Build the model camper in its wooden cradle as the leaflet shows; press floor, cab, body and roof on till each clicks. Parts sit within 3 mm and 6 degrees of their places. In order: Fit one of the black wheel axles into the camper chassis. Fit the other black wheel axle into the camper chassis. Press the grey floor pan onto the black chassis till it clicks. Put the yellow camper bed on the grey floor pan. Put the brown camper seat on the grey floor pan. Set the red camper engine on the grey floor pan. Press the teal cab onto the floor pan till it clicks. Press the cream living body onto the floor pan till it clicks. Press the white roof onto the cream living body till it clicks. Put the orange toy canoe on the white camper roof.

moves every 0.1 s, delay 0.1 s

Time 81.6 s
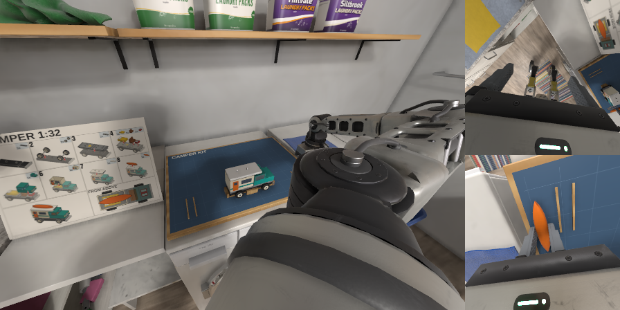C536 R578613377500600500406500466022e594532311 L398535263500600500553500585110e411487192 E442536

hold
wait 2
R499484499
R496468498500497500500e504493491
R485460493500490500500e504493491
R471458489499482500500e503491492
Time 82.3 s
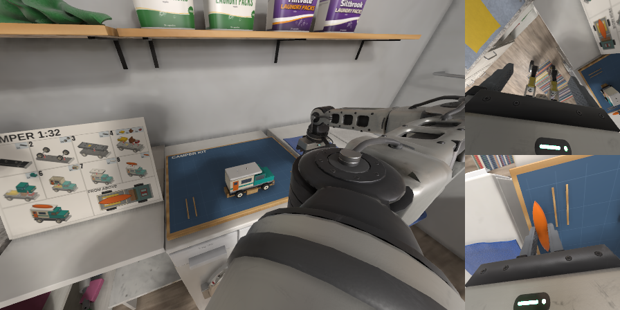C536 R575601376500600501409500459022e595529308 L398534263500600500553500585110e411487192 E442536

R460464485499474500500e501491496
R453473481499469500500e499495501
R448480479500467500500e498498504
R446485479500466501500e496500509
R446488479499465501500e492500516
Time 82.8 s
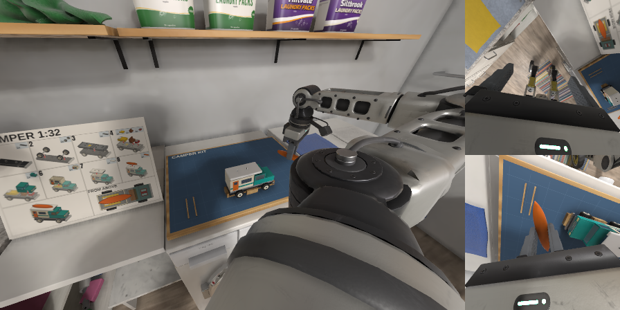C536 R549586366500600501446501416022e594526309 L398534263500600500553500585110e411487192 E442536

R446490479499465500500e489504522
R445492478499465500500
R445493479500465500500
R448495480500466500500
R453497482499470501500
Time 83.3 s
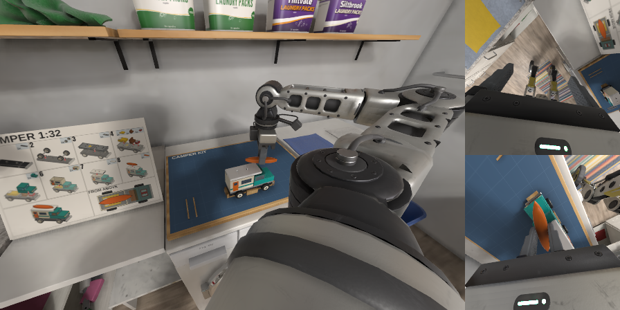C536 R517582353501600500516500401022e585529324 L398535263500600500553500585110e411487192 E442536

R465503486499478501500
R478509491500486500500
R490507496500493500500
hold
hold
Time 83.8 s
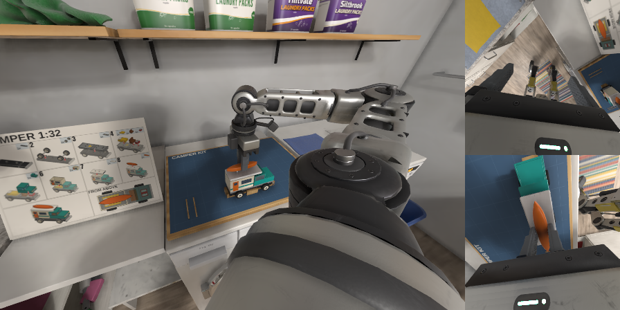C536 R509584350500600500534500406022e578530332 L398535263500600500553500585110e411487192 E442536

hold
R500503500
R500506500500501500500
R501509500
R501510500
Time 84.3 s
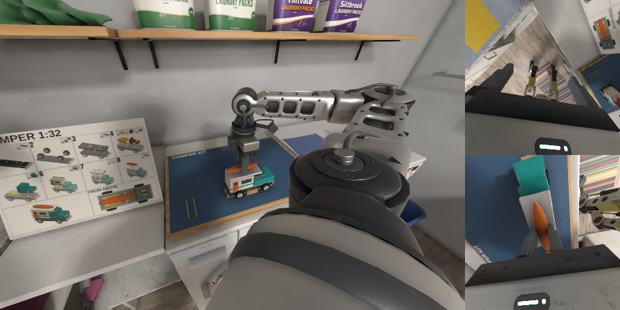C536 R509587350500600500533500406022e578530332 L398535263500600500553500585110e411487192 E442536

R500506500
R500502500
hold
R500501500500500500500
R500501500500500500513
hold
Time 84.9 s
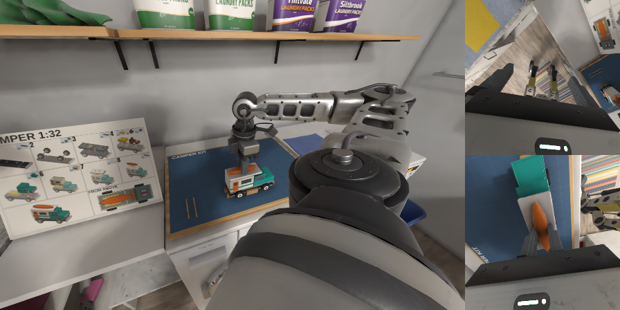C536 R509588350500600500533500406035e578530331 L398535263500600500553500585110e411488192 E442536

R500500500
R500499500
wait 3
R500486500500500500523e500504500
R501472501500500500540
R505465502500500500537
